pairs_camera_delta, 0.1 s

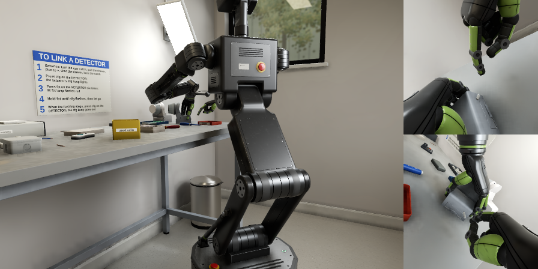R 36 -117 1863, -28 96 9, -96 -27 -11, 0, tips 33 78 95, 29 110 121, 6 40 64, -10 38 59, -22 37 55. L -89 -107 1798, -21 97 11, 5 12 -99, 75, tips 14 -2 124, 21 -92 125, 4 -92 125, -12 -93 122, -27 -94 107. Base. Camera 988, -1 -99 -12

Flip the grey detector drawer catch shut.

R: position x=-1 y=+1 z=+0 rotation rx=-0.2 ry=+0.0 rz=-0.1 thumb thumb_x=+0 thumb_y=+0 thumb_z=+0 index index_x=+0 index_y=+0 index_z=+0 middle middle_x=+0 middle_y=+0 middle_z=+0 ring ring_x=+0 ring_y=+0 ring_z=+0 little little_x=+1 little_y=+0 little_z=+0 | L: position x=+1 y=+7 z=-1 rotation rx=-0.4 ry=+0.2 rz=-0.3 grip=-15 thumb thumb_x=+5 thumb_y=-47 thumb_z=-8 index index_x=+0 index_y=+26 index_z=-2 middle middle_x=+1 middle_y=+13 middle_z=-1 ring ring_x=+1 ring_y=+8 ring_z=+1 little little_x=-3 little_y=+0 little_z=+0 | base forward=+0 left=+0 turn_left=+0.0
